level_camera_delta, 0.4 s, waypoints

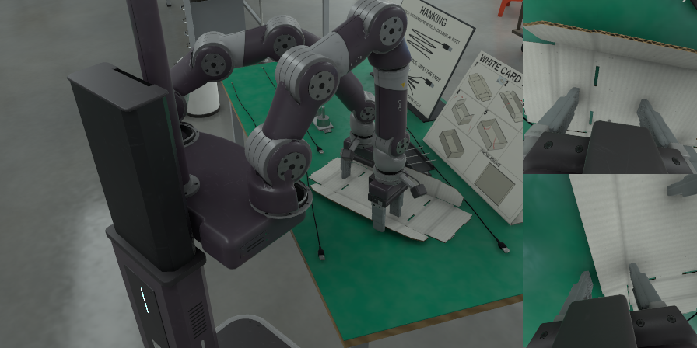R 249 814 968, 4 100 1, 70 -3 71, 60. L 215 824 1144, 1 100 1, 70 0 -71, 94. Base. Camera 838, -4 56 82, 100 7 0

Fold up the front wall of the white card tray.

R503502502502500496500 L497514499501501501501 B500500500
